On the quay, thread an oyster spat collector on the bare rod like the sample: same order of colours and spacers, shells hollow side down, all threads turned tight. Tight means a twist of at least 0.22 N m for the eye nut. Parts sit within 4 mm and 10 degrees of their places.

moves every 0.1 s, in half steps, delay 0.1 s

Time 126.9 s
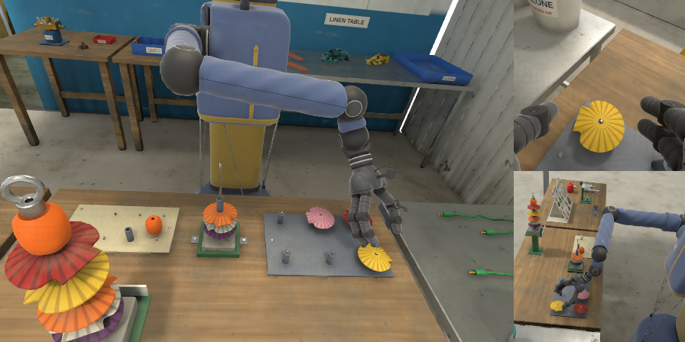C537 R595636373530567432414488451098t500439677i515559678m485559678e461561432

hold
R498500501
hold
R500500500
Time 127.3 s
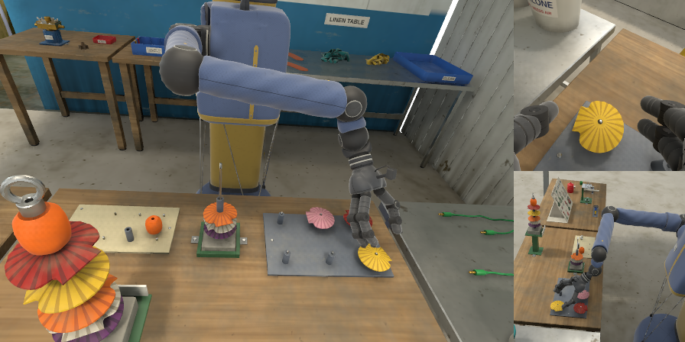C537 R595636373530567432414488451098t500439677i515559678m485559678e461561432

hold
hold
R499514496
R499530489
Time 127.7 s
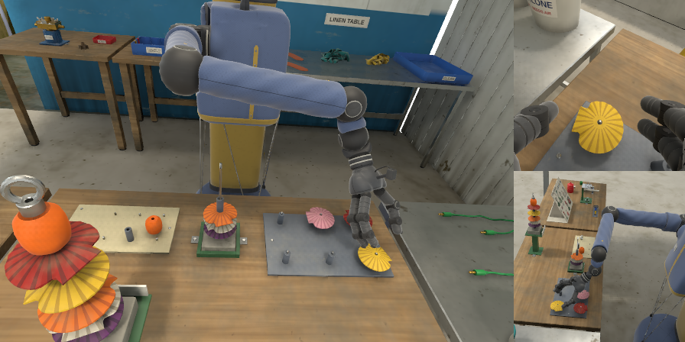C537 R595636372530567432414488451098t500439677i515559678m485559678e461561432

R500546484
R500550484499498502500
R499548487
R500544494
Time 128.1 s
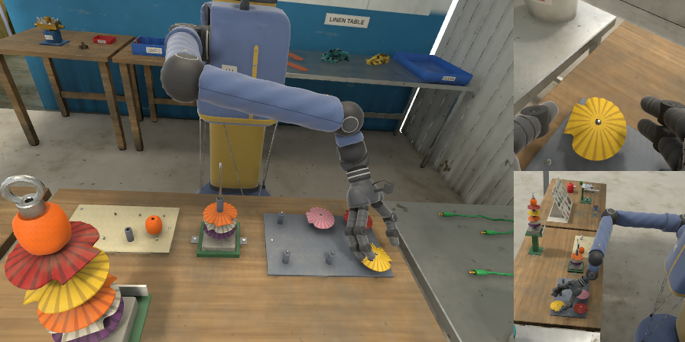C537 R594646368529567432414488451098t500439677i515559678m485559678e461566431

R500532500
R499520502
R499510502
hold
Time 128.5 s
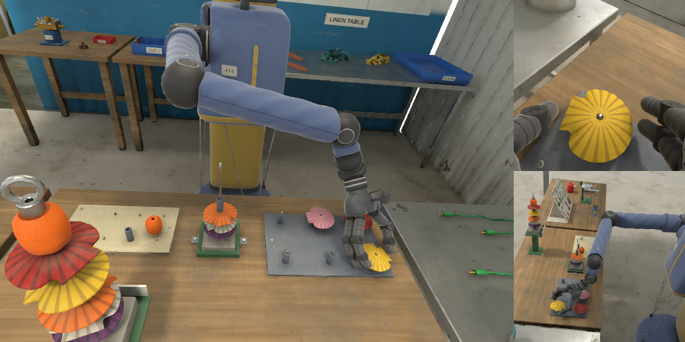C537 R594652368530567432414488450098t500439677i515559678m485559678e461570431

hold
hold
hold
R501500504
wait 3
Rt500510500i500492500m500492500
Rt500513500i500488500m500488500
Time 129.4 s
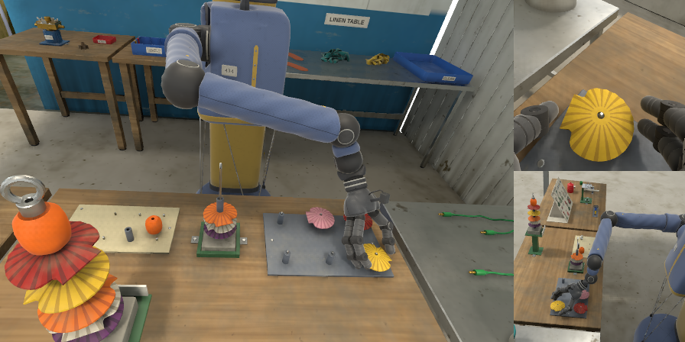C537 R594652368530567432414488450098t500439677i515559678m485559678e461570431

Rt500512500i500488500
Rt500504500i500495500m500495500
Rt500499500i500499500m500500499
Rt500502500i500499500m500497500
